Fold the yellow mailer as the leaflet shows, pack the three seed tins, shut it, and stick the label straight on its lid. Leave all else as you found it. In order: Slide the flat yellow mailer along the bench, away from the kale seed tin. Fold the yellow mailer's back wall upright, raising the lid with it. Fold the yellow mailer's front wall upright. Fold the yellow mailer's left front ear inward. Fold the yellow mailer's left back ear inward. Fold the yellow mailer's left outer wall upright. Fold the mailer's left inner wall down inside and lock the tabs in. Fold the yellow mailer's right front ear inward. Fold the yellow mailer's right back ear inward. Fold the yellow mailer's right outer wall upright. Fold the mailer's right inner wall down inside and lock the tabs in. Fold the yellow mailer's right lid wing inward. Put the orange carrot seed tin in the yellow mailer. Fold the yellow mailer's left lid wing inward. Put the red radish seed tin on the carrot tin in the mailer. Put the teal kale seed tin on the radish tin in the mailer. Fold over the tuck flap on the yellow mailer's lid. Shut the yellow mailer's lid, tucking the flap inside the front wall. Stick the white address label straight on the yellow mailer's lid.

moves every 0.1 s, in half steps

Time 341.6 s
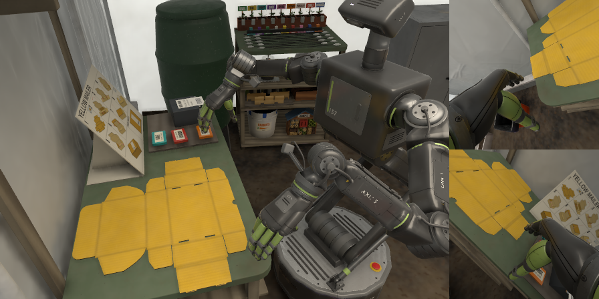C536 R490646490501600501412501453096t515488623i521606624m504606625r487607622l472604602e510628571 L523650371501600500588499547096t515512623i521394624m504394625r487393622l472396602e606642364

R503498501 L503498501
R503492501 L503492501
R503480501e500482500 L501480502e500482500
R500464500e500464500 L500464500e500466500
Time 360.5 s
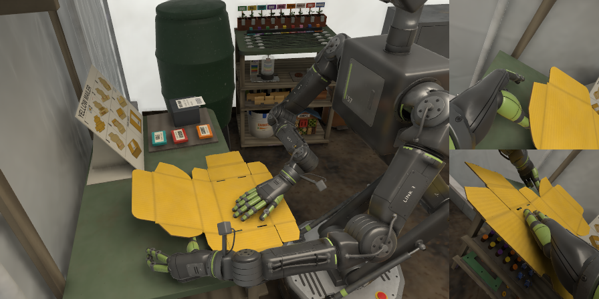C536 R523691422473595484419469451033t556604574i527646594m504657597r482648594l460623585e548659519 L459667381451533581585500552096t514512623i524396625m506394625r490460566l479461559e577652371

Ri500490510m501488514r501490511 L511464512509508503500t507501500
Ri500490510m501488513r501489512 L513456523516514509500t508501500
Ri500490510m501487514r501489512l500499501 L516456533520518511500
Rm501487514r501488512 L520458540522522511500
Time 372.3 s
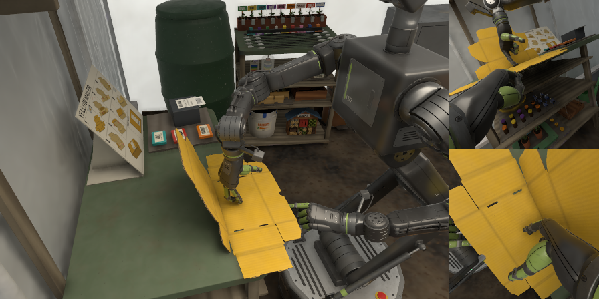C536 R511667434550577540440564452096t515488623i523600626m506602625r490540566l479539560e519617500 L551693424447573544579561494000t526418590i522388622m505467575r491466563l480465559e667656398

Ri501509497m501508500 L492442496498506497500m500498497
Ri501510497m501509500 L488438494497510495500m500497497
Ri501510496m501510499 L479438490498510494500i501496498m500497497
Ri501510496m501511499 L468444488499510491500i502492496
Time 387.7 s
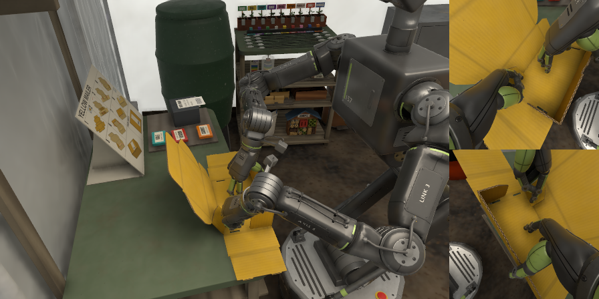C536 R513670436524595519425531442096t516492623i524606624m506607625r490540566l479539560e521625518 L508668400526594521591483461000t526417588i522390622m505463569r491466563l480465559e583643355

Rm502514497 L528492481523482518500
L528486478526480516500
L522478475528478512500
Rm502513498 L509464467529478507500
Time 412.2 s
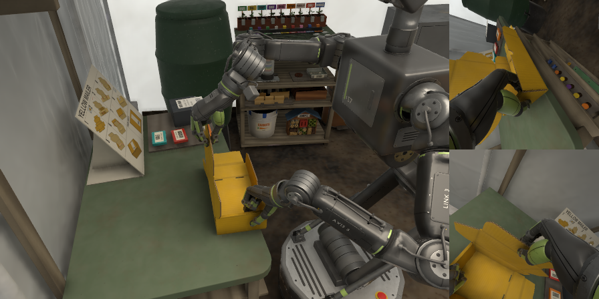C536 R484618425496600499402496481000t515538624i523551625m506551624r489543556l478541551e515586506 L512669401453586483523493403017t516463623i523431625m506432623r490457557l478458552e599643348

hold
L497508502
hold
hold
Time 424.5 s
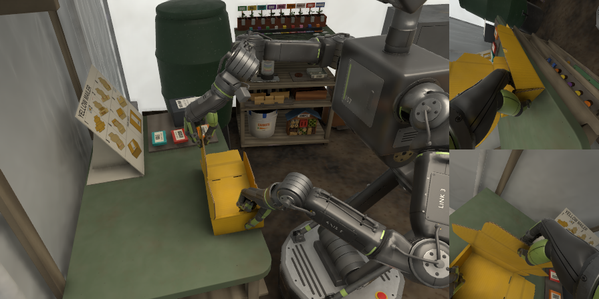C536 R480619425496600499401496484000t515539623i523551625m506551625r489543556l478541551e516586505 L508670400453587483520492402014t516463624i524433625m506435624r490456556l478458551e596643349

L501502502t493477489i499507498m500507497
L501510502t492482492i500504499m500505498
L502514503t493485494i500502500m500503499r500501500
L501514502t495487495i500501499m501502499
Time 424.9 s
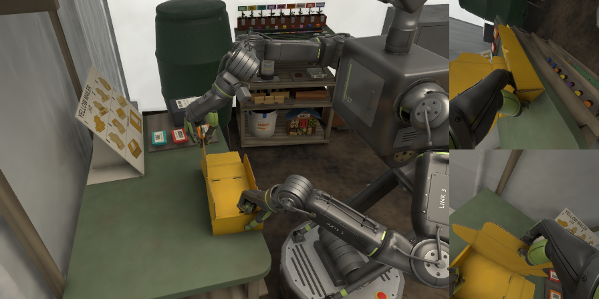C536 R480618425496600499401496484000t515539623i523551625m506551625r489543556l478541551e516586505 L508672400452586483520492402016t512464624i524433625m506435624r490456555l478458551e597644349

L500516500t497489496m501501500
L500520500t498490496i501500500
L502524499t498491496i500499500m500499500
L502526499t498491497
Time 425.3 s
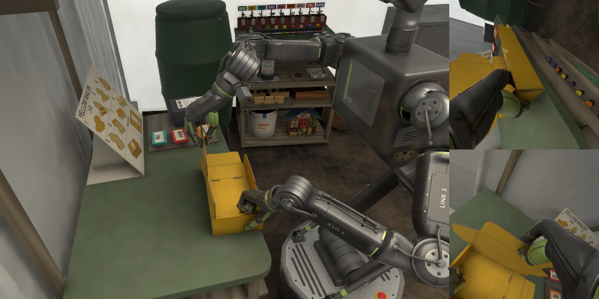C536 R480618425496600499401496483000t515539623i523551625m506551625r489543556l478541551e516586505 L508672400451585483520492402018t513466624i524432624m507434624r490457554l478458551e597644349

Lt503490497i499501500m499500500
Li499501500
Lt503490497
hold
Lt502491498
hold
L498500501500500500500
hold
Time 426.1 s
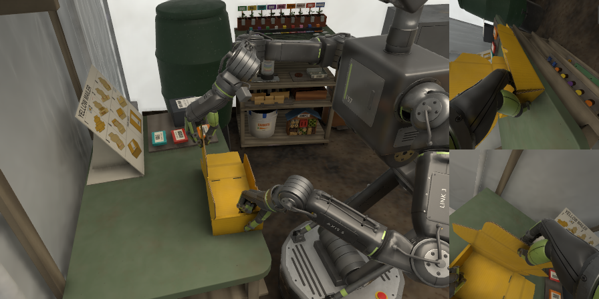C536 R480619425496600499401496483000t515539623i523551625m506551625r489543556l478541551e516586505 L508672400450585482520491402017t514466624i523432624m506434624r490457555l478458551e597644349

L498502501t501491497i500501500m500502499
Li500502500
hold
L501498502500500500500
hold
Lt499492498
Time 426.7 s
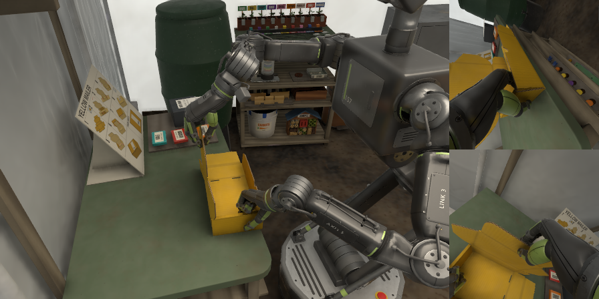C536 R480619425496600499401496483000t515538623i523551625m506551625r489543556l478541551e516586505 L508672400450585483520492402017t515465624i523432625m506434624r490457556l478458551e597644349

Rt502518493m499494497
L501498502
Lm500502500
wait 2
Lt499493498
Lt500497499i500501500m500501500
Lt500501500i500499500m500499500
Lt500502500i500498500m500498500
Li500498500m500498500
hold
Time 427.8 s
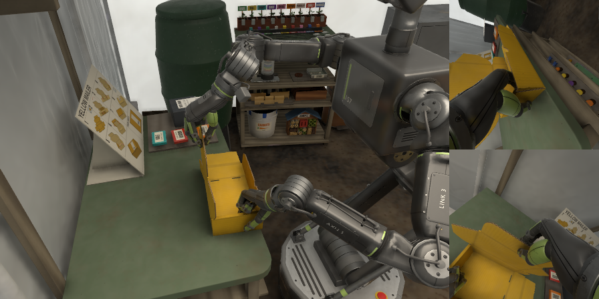C536 R480619425496600499401496483000t515538623i523551625m506551624r489543556l478541551e516586505 L508672400450585483520492402021t515467624i523429625m506432625r490457556l478458551e597644349

hold
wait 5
R494502502 L503502501501500497500
R486502500 L504506499501500494500
R488502501 L504498499m500500499
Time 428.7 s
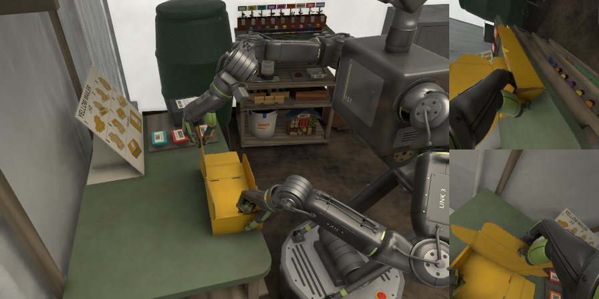C536 R478619424497600499401496484000t515538623i523551625m506551624r489543556l478541551e516586504 L508672400451586483520492402022t515467624i523429625m506431625r490457556l478458551e597644349

L504490499i500501500
L503490498
Lm500501500
L501502502
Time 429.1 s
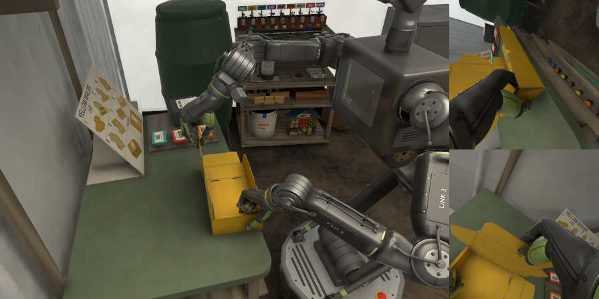C536 R478619424497600499401497483000t515538623i523551625m506551624r489543556l478541551e516586504 L508671400452586483520492402022t515467624i524428625m506431624r490457556l478458551e597643349

L501508502i500502499
L501514502
L501516502i500502499m500501500
L503520501
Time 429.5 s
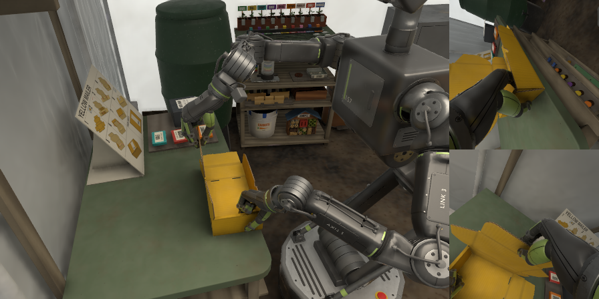C536 R478619424497600499401496483000t515538623i523551625m506551625r489543556l478541551e516586504 L508672400451586483520493402021t515467624i524430624m506431624r490457555l478458551e597644349

L503524501
L504528499i499500500
L503528498i499500501
Li500500501m500502500
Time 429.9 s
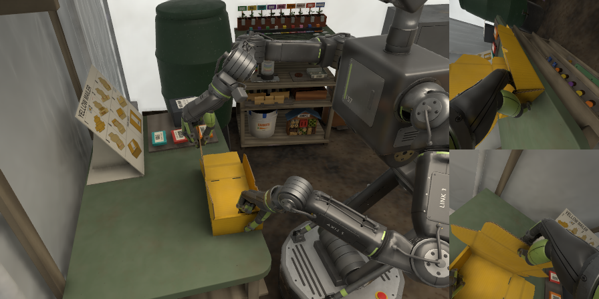C536 R478619424497600499401496483000t515538623i523551625m506551625r489543556l478541551e516586504 L508673400450585483520493402021t515468624i523430625m506432624r490457553l478458551e597644349

L505528497i500499501
Li501500500m500502500r501500503
Li500501500m500502500r501500504
Li500504499
Li500505500m500502500
L505526497t500501500i500499501m500499501r500502515l501503508
L502520496t501488496i500504499m500504499r500502512l501503507
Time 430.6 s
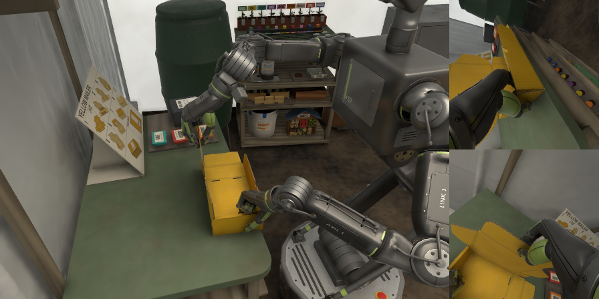C536 R478619424497600499401496483000t515538623i523551625m506551624r489543556l478541551e516586504 L508673400450585483520493402021t515469624i523431625m506434625r490458554l478459553e597644349

L499514496t503475491i499510497m500510496r500501508l501501504
L494510495t504467485i498516495m499515493r500499503l501499498
L489502495501502494500r500499501
Rt501519493m500495498 L489496495t504468485m499515494r500499500l501499498
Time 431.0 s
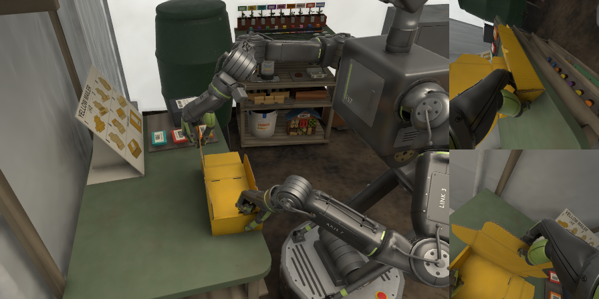C536 R478619424497600499401496483000t515538623i523551625m506551624r489543556l478541551e516586504 L508672400452586483519492402016t515465624i523434625m506435624r490457557l478460556e596644349

L492488498502500499500l500499498
L494486502l500500498
L495486503r500501500l500500498
L497490502
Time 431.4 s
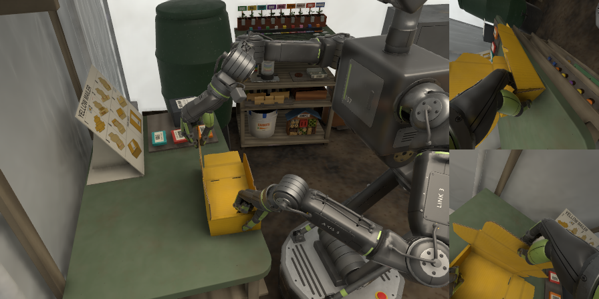C536 R477619424497600499401496484000t515539624i523551625m506551625r489543556l478541551e516586504 L506671399452586483519492402011t517464624i523437624m506438623r490456556l478459553e594643349

Lt501470485l500499498
L499494503501500502500
hold
hold
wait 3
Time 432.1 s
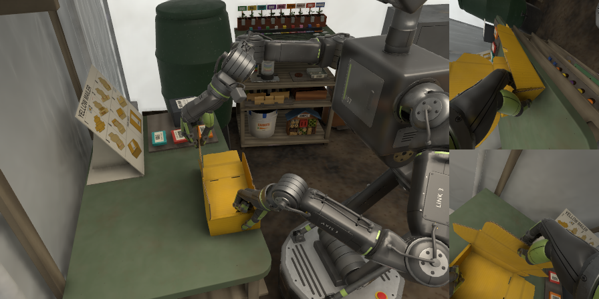C536 R477619424496600499401496484000t515539624i523551625m506551625r489543556l478541551e516586504 L506670399452586483519492402010t517463623i523437624m506439623r490456556l478458551e594643349

hold
L501502502t498477489i500506498m500507497
L501510502t497481492i500503499m500504498
L502514503t496485494i500501500m500503499
L501516502t496487495i501500500m500501500
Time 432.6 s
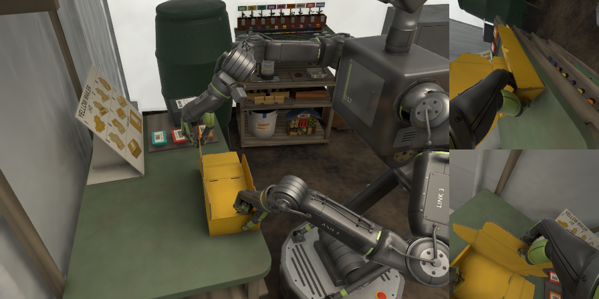C536 R478618424496600499401496484000t515539624i523551625m506551625r489543556l478541551e516586504 L506672399452586483519492402011t516464623i523437624m506438624r490456555l478458551e595643349

L501516502t496489496
L501522502t496490496i500499500m501500500
L501526502t496491496
L503528501t500491497i499500500m500501500r500500501
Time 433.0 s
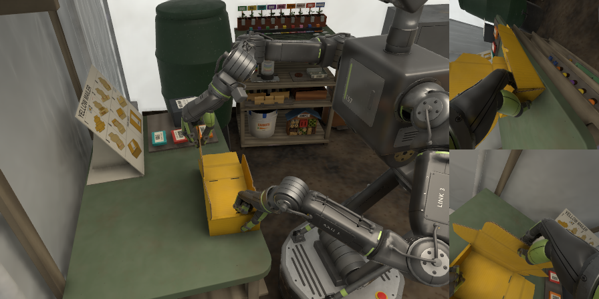C536 R478618424496600499401496484000t515539624i523551625m506551625r489543556l478541551e516586504 L506672400450585484519492402013t516465624i523436624m507438624r489457554l478458551e595644350

hold
Lt500491498m499500500
hold
Lt500491498
Li500499500
Lt500492497
L498500501500500500500
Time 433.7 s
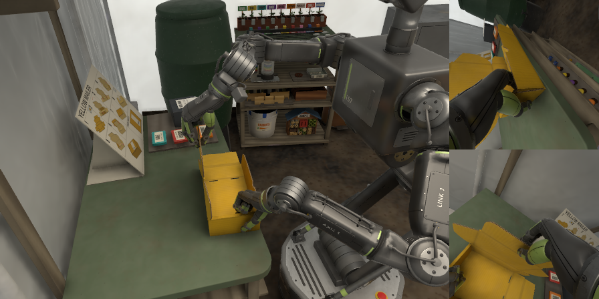C536 R478618424496600499401496484000t515539624i523551625m506551625r489543556l478541551e516586504 L506672400450585483519492402014t516466624i523435624m506438624r489457554l478458551e595644350

hold
Lt500491498i500501500m500501500
Lt499492498
L501502502
L501498502500500500500
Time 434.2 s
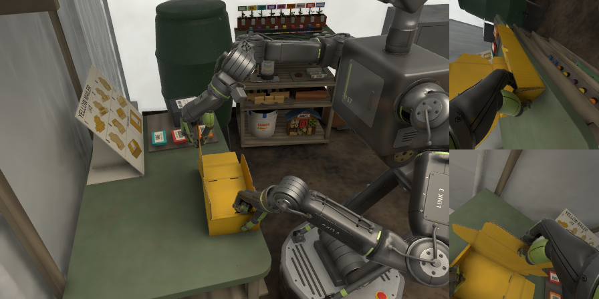C536 R478618424496600499401496484000t515539624i523551625m506551625r489543556l478541551e516586504 L505672399450585483519492402013t517465624i523436624m506437624r490456555l478458551e595644350

hold
Li500501500m500503499
hold
L501498502
Lt498492498i500502500
hold
Lt498491497
Lt499492497
Lt499497499i500501500m500501500
Lt500501500i500499500m500499500
Lt500503500i500497500m500497500
Lt500504500i500496500m500496500
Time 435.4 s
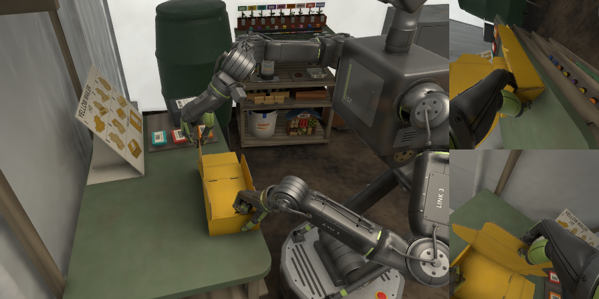C536 R478618424496600499401496484000t515539624i523551625m506551625r489543556l478541551e516586504 L505672399450585483519492402017t517467624i523434625m506436624r490457556l478458551e595643349

hold
Lt499505500i500501500m500499500r500501502l500500501
Lt499505500i500501500r500502506l501502505
Lr500501504
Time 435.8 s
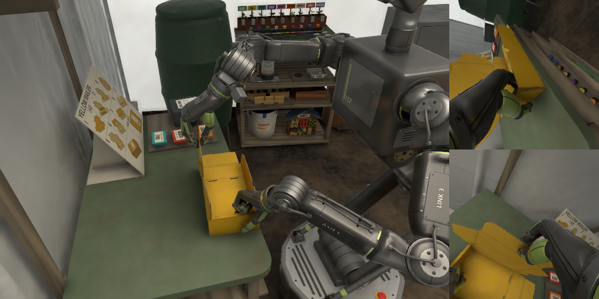C536 R478618424496600499401496484000t515539624i523551625m506552625r489543556l478541551e516586504 L505671399450585483519492402024t516472624i523433625m506434624r490458558l478460554e595643350

Lr500501504
Lr500501504l500500502
Lr500501505
Lr500501505
Lr500501506
Ll501500500
Lr501500505
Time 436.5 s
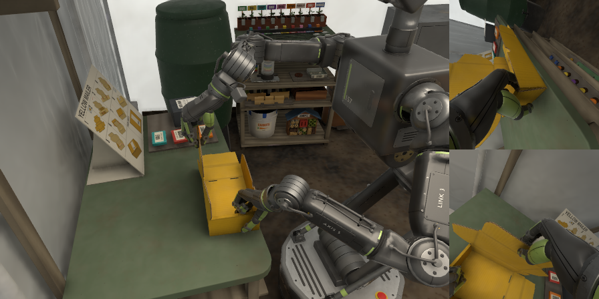C536 R478618424496600499401496484000t515539624i523551625m506551625r489543556l478541551e516586504 L505671399449585483519492402025t516473624i523433625m506434624r490460563l478460557e595643349

hold
hold
R496502501500502500500 L501510502499500496500r500499504
R487502499500504500500 L503514501501500494500
R488502501 L504510499501500494500r499498504
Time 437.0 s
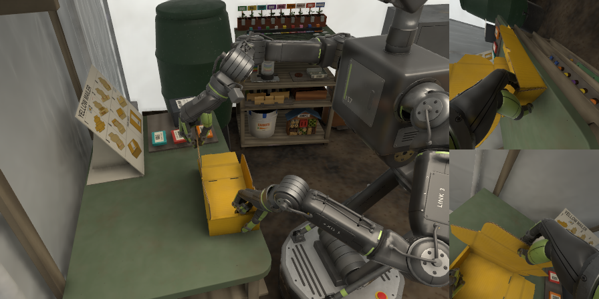C536 R476618424496600499401496485000t515539624i523551625m506552625r489543556l478541551e516586503 L505671399450585484519493402025t516473624i523433625m506434624r491460563l479460557e595643349

L504502499
L503500501
hold
L501506502
L501512502r500500502
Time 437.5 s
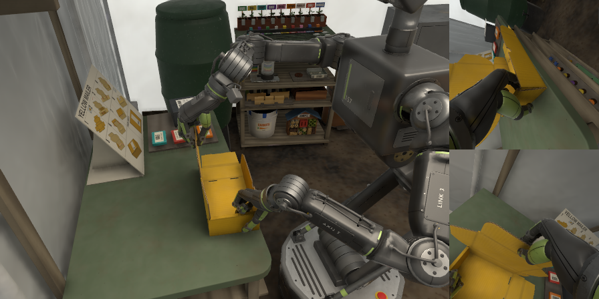C536 R476618424496600499401496485000t515539624i523551625m506552625r489543556l478541551e516586503 L506671399451586484519493402025t516473624i523433625m506434624r490459565l479460557e595643349

L501518502r500500502
R501502502 L501524502r500500502
L503530501
L504534499r500501503
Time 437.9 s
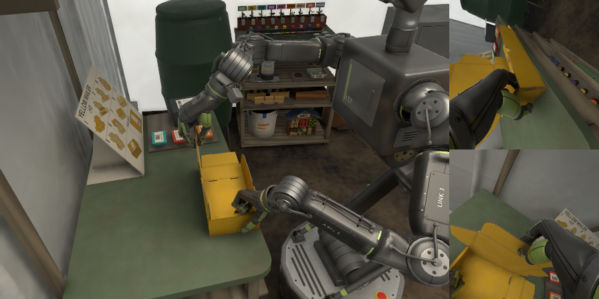C536 R476618424496600499401496485000t515539624i523551625m506552625r489543556l478541551e516586503 L505671400450585484519493402025t516473624i523433625m506434624r490459561l478460557e595643350

L506536498
L506536498
L508536497r501500506
L509534496500500493500
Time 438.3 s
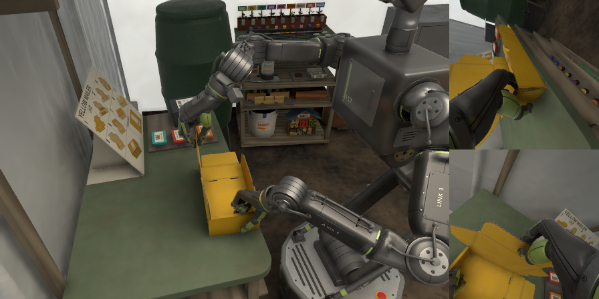C536 R476618424496600499401496485000t515539624i523551625m506552625r489543556l478541551e516586503 L505672400449585484519493402025t516473624i523433625m506434624r489459559l478460557e595644350

L509534496
Lr501501508
hold
Lr501501509
Rt502518493i499490496m500494497 Lt499497501i501502501m501502501r501501512l501501503
L509530496t500495499i500501500m500501500r501501508l501501502
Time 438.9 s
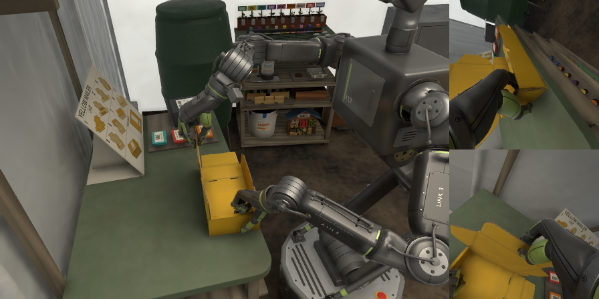C536 R476618424496600499401496485000t515539624i524551625m506552625r489543556l478541551e516586503 L505672400450585484519493402023t515472625i524434626m506434625r490460560l479461558e594644350

L509524496t501485496i499507498m500506498r500500505l501500500
Ri497493497m499493496 L508518497t499500500i500501500m500501500r500501505l500500501
L508512497
L506510498t500502501r501501506
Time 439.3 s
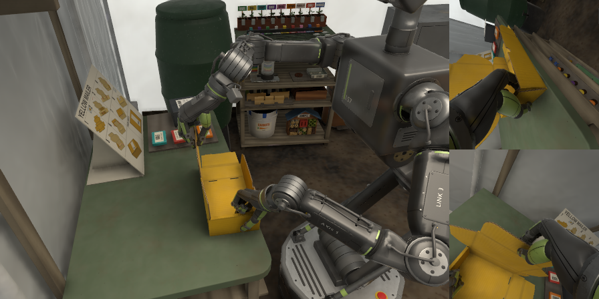C536 R476619424496600499401496485000t515539624i524551625m506552625r489543556l478541551e516586503 L505671400452586484519493402019t515470624i524436625m506436625r490460562l478461560e594643350

Ri498491497m499494497 L505508497t500502500r501500503
Lt500501500r500500504
Lr500500504
Lr500500505
hold
